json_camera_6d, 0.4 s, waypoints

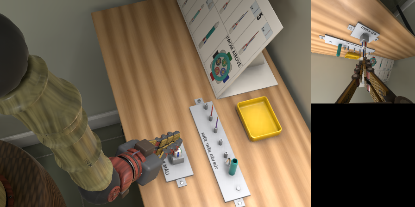R 45 94 1110, 56 -22 80, -76 -52 39, 1. Base. Camera 1127, -3 -54 -84
{"arm": {"position": [0.045, 0.094, 1.110], "rotation": [-0.330, 0.825, 0.459, -0.760, -0.520, 0.389], "gripper": 0.001}, "base": [0.000, 0.000, 0.000]}

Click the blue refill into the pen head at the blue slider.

{"arm": {"position": [0.045, 0.095, 1.112], "rotation": [-0.337, 0.829, 0.447, -0.760, -0.519, 0.390], "gripper": 0.014}, "base": [0.000, 0.000, 0.000]}
